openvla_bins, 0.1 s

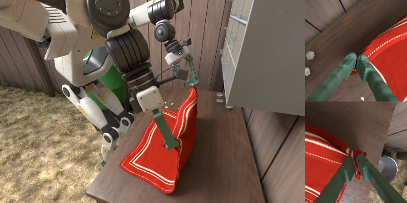R 47 107 396, 41 87 28, 12 26 -96, 2. L 176 -76 652, 50 86 6, -85 50 -17, 1. Camera 463, -3 -86 -51

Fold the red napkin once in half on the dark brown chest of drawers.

114 131 137 132 124 135 0 115 134 138 134 124 135 11
